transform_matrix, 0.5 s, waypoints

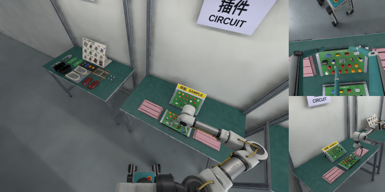R 456 -301 880, 0 0 -100, 91 42 0, 94, tips 0 -54 200, 46 27 200, -46 26 200. Base. Camera 75 -10 1879, 58 1 -81, 0 -100 -1
matrix: -0.417 0.909 0.004 0.456 0.909 0.417 0.000 -0.301 -0.001 0.003 -1.000 0.880; gripper: 0.094; thumb: 0.000 -0.054 0.200; index: 0.046 0.027 0.200; middle: -0.046 0.026 0.200
base: 0.000 0.000 0.000

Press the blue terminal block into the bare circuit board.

matrix: -0.419 0.908 0.004 0.454 0.908 0.419 -0.006 -0.283 -0.007 0.001 -1.000 0.882; gripper: 0.110; thumb: 0.000 -0.061 0.200; index: 0.053 0.031 0.200; middle: -0.052 0.030 0.200
